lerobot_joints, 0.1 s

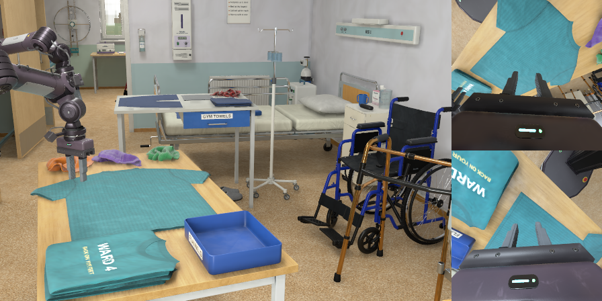R joints 144 46 -133 125 -70 28 118, 397 -214 1040, 0 0 -100, -66 75 0, 36. L joints 159 55 -127 117 -78 37 105, 435 229 1178, 21 -17 -96, 69 72 2, 37. Torso joints 722. Base. Camera 321 -1737 1530, 34 90 -27, 94 -35 0
{"right_j1.pos": 144.4, "right_j2.pos": 46.4, "right_j3.pos": -133.1, "right_j4.pos": 125.2, "right_j5.pos": -70.3, "right_j6.pos": 28.4, "right_j7.pos": 118.4, "right_grip.pos": 33, "left_j1.pos": 158.6, "left_j2.pos": 55.4, "left_j3.pos": -126.7, "left_j4.pos": 117.1, "left_j5.pos": -78.4, "left_j6.pos": 36.6, "left_j7.pos": 104.9, "left_grip.pos": 33, "t1.pos": 721.6, "forward.pos": 0.0, "left.pos": 0.0, "turn_left.pos": 0.0}

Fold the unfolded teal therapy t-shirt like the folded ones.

{"right_j1.pos": 142.6, "right_j2.pos": 46.4, "right_j3.pos": -134.3, "right_j4.pos": 125.4, "right_j5.pos": -68.7, "right_j6.pos": 26.1, "right_j7.pos": 111.7, "right_grip.pos": 33, "left_j1.pos": 156.6, "left_j2.pos": 57.5, "left_j3.pos": -128.9, "left_j4.pos": 120.8, "left_j5.pos": -79.9, "left_j6.pos": 35.6, "left_j7.pos": 99.6, "left_grip.pos": 33, "t1.pos": 721.6, "forward.pos": 0.1, "left.pos": 0.0, "turn_left.pos": 0.0}
